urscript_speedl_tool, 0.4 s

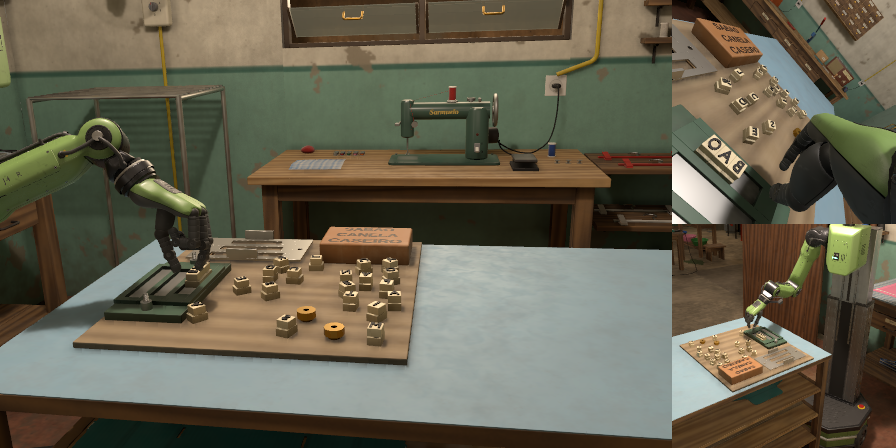R -242 327 951, 6 98 -20, 99 -7 -7, 10, tips 15 29 124, 15 65 125, 6 43 74, -10 40 66. Base. Camera 407, -1 27 96, 100 3 0

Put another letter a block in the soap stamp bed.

speedl(in_tool([-0.103, 0.051, 0.056, 0.08, -0.69, -0.72]), a=5)
rq_move(223)
set_thumb([0.000, 0.000, 0.000])
set_index([0.000, 0.000, 0.000])
set_middle([0.000, 0.000, 0.000])
set_ring([0.000, 0.000, 0.000])
set_base([0.000, 0.000, 0.000])
